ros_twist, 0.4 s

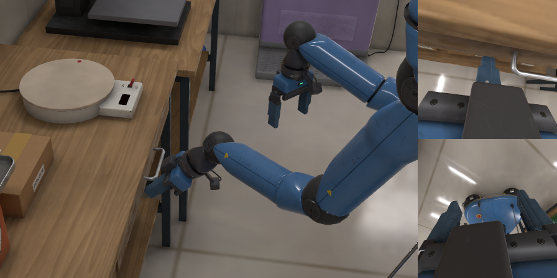R 564 -20 169, 0 0 -100, 0 -100 0, 94. L 643 347 42, 50 50 -70, 71 -71 0, 0. Camera -298 952 1072, 61 -50 -61, -61 -79 4

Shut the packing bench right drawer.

right_twist: {linear: {x: -0.003, y: -0.004, z: 0.000}, angular: {x: 0.00, y: 0.00, z: 0.00}}
right_gripper: {position: 0.094}
left_twist: {linear: {x: -0.122, y: -0.131, z: 0.044}, angular: {x: -0.01, y: 0.00, z: -0.01}}
left_gripper: {position: 0.057}
